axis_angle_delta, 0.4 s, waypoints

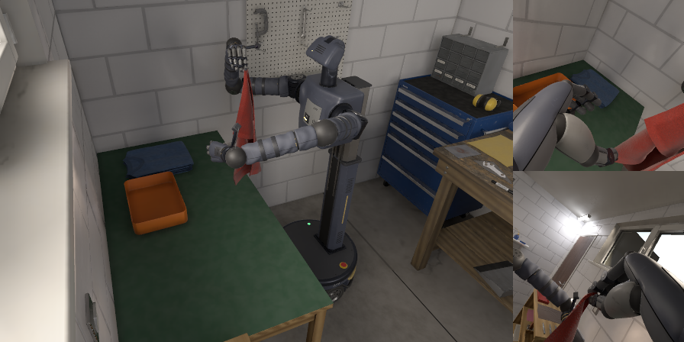R 448 -30 821, 20 80 -57, 20 53 82, 0, tips 15 42 124, 22 52 126, 4 44 124, -13 47 122, -27 49 109. L 592 116 573, -57 -67 -47, -76 65 0, 70, tips 15 -4 124, 21 -90 125, 4 -89 125, -12 -90 122, -27 -91 108. Base. Camera 1007 1296 1333, -35 -74 -58, -91 42 1

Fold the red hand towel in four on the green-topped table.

right position: -0.7 0.4 0.0; rotation: 0.00 0.00 1.00 3.7; thumb: 0.4 3.2 -1.6; index: -0.3 -2.1 -0.9; middle: 0.1 -0.6 -0.4; ring: 0.0 0.1 0.0; little: 0.0 0.0 0.0
left position: 0.0 0.0 0.0; gripper: 7.0; thumb: 0.0 0.0 0.0; index: 0.0 0.0 0.0; middle: 0.0 0.0 0.0; ring: 0.0 0.0 0.0; little: 0.0 0.0 0.0
base: 0.1 0.0 0.0
